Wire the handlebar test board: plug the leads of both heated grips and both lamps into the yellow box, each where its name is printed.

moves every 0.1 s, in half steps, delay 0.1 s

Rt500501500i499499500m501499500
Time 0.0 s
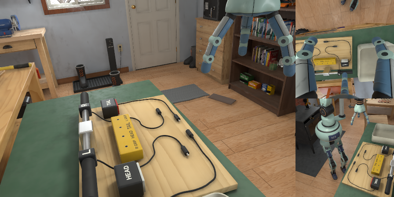C527 R546539357500600500468500405142t500418647i571541647m429541647e628447360

Rt500502500i495497501m505497501
Rt500520506i481489506m519489506
Rt500528507i481489505m519489505
Rt500528506i481489504m519489504
Rt500532500i481489501m519489501
Rt500535495i481489500m519489500
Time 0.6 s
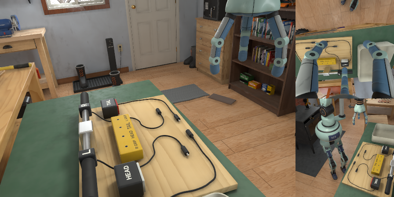C527 R546539357500600500468501405099t500445654i551529652m449529652e628447360

Rt500535491i481489499m519489499
Rt500533486i481489497m519489497
Rt500530482i483490496m517490496
Rt500527478i487493495m513493495
Rt500522477
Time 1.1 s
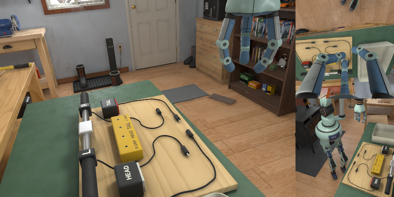C527 R546539357500600500468501405019t500499639i522513650m478513650e628447360

Rt500518480
Rt500513480
Rt500507485 B500498500
Rt500502493 B501493500
Rt500500496 B503487500
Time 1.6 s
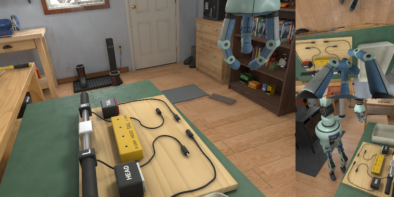C527 R546539357501600500468501405026t500528606i515509647m485509647e628447360

Rt500499496 B504480500
B505475500
Rt500500497 B506470500
B507467500
B507466500
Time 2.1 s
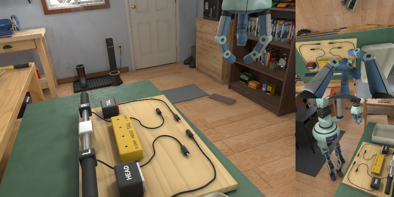C527 R547539368500600501468501405026t500527599i515509647m485509647e629447372

B507466500
Rt500500501 B507467499
B506470499
Rt500500502 B505474500
Rt500500502 B504479500
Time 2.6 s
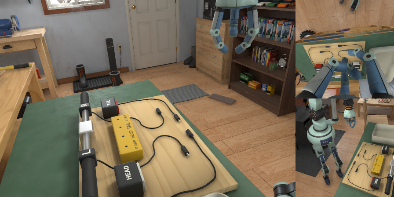C527 R549539387500600500468500405026t500528599i515509647m485509647e632447390

Rt500500502 B504484500
Rt500501502 B502490500
hold
hold
hold
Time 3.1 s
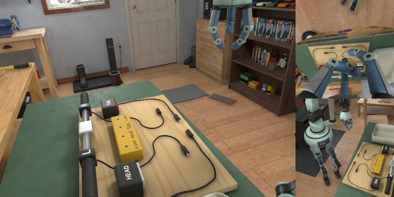C527 R550539395500600500468500405027t500529603i515509647m485509647e633447398

hold
hold
hold
hold
hold
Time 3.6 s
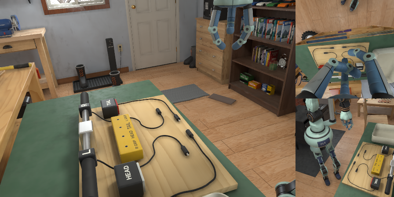C527 R550539395500600500468500405027t500529603i515509647m485509647e633447398

hold
R487512507503498500500
R473526512507496499500
R457540516511492500500
R447550520517488500500
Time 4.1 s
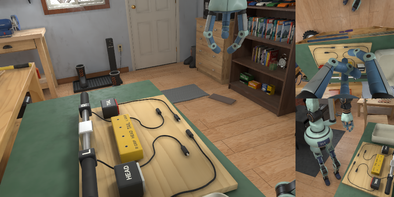C527 R547543396501600504470504405027t500529602i515509647m485509647e629448398

R439560526525482500500
R429568530531478500500
R426572530537474501500
R429574530542472501500
R433574526542470501500
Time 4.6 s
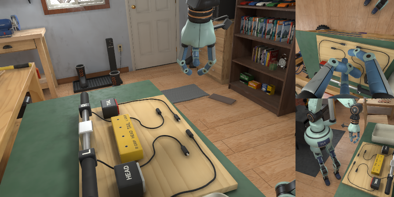C527 R529560405499595530489530405027t500529602i515509647m485509647e608457395

R435576524544470502500
R440578525544470502500
R444582523542470501500
R452582519537474501500
R463574514527480502500
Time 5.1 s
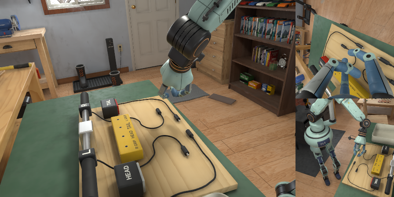C527 R512582413487577562514564424027t500529603i515509647m485509647e587474388

R477562511516488502500
R487550507
R494536503
R497524500
R500512500
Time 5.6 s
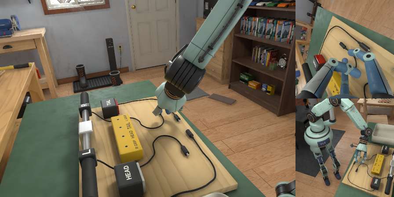C527 R507595415482571568519571432027t500529603i515509647m485509647e577487385

hold
R500500500
hold
hold
R497502506
R497506511
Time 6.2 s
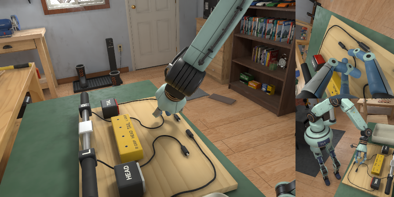C527 R507596415482571568518571432027t500529602i515509647m485509647e577488385

R494508517
R493510521500498500500
R491516525
R493518527
R494518523
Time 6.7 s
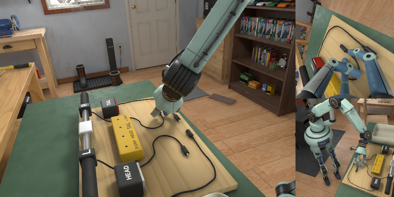C527 R505599420481571568519570432027t500529602i515509647m485509647e575490387

R494516514
R497516508
R499512504
R500508503
R500506500
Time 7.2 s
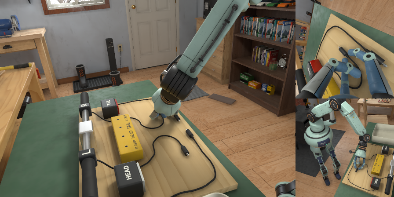C527 R504603423481571568519570432027t500529603i515509647m485509647e573493389

R500504500
hold
Ri500501501m501501501
Ri500502501m501502501
Ri500503502
R501504501i500504502m500504502
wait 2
R499506501i501502499m499501499
Ri502503498m498502498
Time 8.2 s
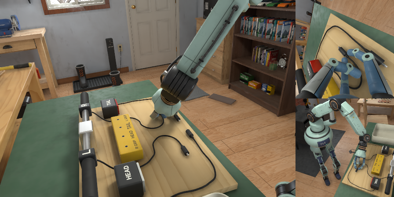C527 R504604423481571568519571432025t500529602i514508647m486508647e573493389

Rm497504498
Ri492498499m508497499
Ri486494495m514493494
hold
Rm509496495
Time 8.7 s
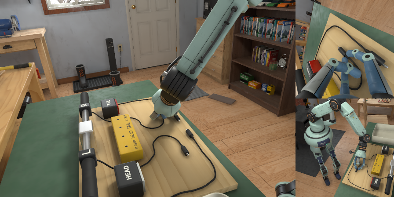C527 R504604424481571568519570432018t500529603i510506644m490505644e573494389

Ri493499497m508500497
Ri493500497
Rt500499499
Rt500499498
hold
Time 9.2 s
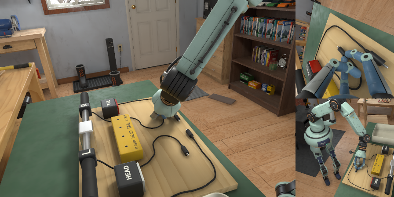C527 R504604424481571568519570432016t500528602i509504644m491504644e573494389

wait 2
Rt500500501i489495495m511495495
Ri484492489m516493489
Rt500500502i484493489
Ri485496490m515497490
Ri485499492m515499492
